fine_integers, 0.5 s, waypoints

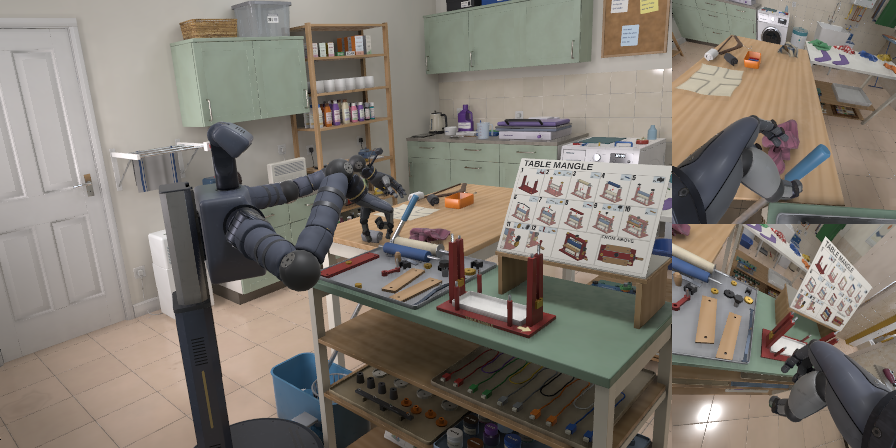R 410 -346 264, 0 0 -100, 100 0 0, 25, tips 15 19 124, 15 74 126, 6 44 74, -10 40 66, -21 39 60. L 782 362 201, 39 -57 -72, -71 -69 16, 62, tips 15 -8 124, 24 -85 125, 6 -85 125, -10 -40 66, -22 -39 60. Base. Camera -105 -1706 701, 27 93 -26, 95 -30 -8
41040,-34568,26392,-22174,-22229,34,2454,1461,1936,12434,1529,7427,12561,625,4354,7406,-1016,3991,6600,-2149,3860,5990,78173,36235,20074,24030,-9340,8598,6212,1522,-826,12430,2358,-8527,12540,585,-8549,12531,-995,-4013,6597,-2155,-3887,5956,0,0,0

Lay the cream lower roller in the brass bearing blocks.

41040,-34567,26387,-22172,-22230,33,2415,1468,1893,12435,1518,7329,12560,623,4359,7351,-1027,4022,6540,-2123,3859,5999,80822,32242,14940,24025,-9342,8593,6237,1535,-807,12429,2355,-8543,12540,584,-8565,12533,-1001,-4022,6535,-2140,-3892,6007,0,0,0
